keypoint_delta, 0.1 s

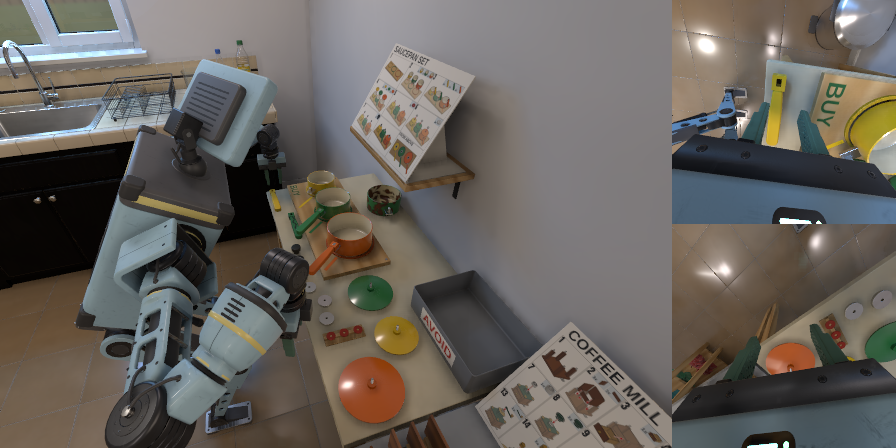R -101 674 456, 0 100 0, 10 0 99, 70. L -272 761 1278, 0 100 0, 98 0 22, 40. Base. Camera 1602, -1 62 79, 100 1 0

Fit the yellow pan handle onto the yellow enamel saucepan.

R500500500500500500500500500 L483526518498499505501499495 B500500500
